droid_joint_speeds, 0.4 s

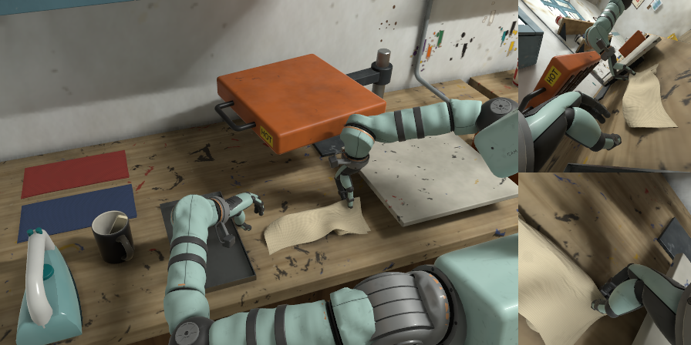R joints 112 20 -98 65 -98 84 -140, 531 61 23, -53 0 -85, 85 0 -53, 1, tips 14 29 105, 18 42 106, 3 43 106. L joints 29 72 -12 94 141 -64 -38, 527 312 48, 17 -41 -90, -49 75 -43, 31, tips 13 -18 105, 18 -61 105, 3 -61 106. Torso joints 184. Camera -271 556 832, 75 -24 -61, -32 -95 -1

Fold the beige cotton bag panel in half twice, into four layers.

[0.00, 0.00, 0.00, 0.00, 0.00, 0.00, 0.00, 1.00, 0.000, 0.000, 0.000, 0.000, 0.000, 0.000, 0.000, 0.000, 0.000, -0.07, -0.22, 0.19, -0.20, 0.34, -0.35, -0.44, 0.61, 0.000, 0.000, 0.000, 0.000, 0.000, 0.000, 0.000, 0.000, 0.000, 0.000]
